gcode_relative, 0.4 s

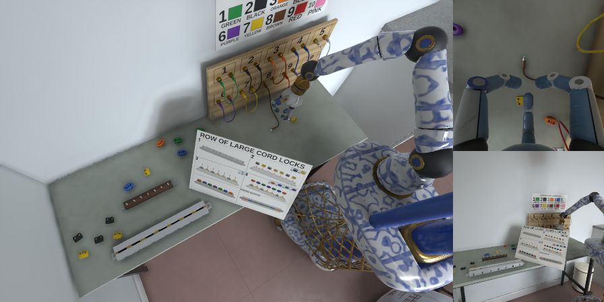R 482 254 100, -6 24 -97, 97 -23 -12, 25, tips 0 -21 133, 18 10 132, -18 10 133. Base. Camera -8 707 1016, 38 -16 -91, -29 -95 4

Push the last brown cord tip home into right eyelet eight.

G91 G1 X-14.2 Y-4.2 Z-31.0 A-5.5 B16.1 C-26.8 S26.0
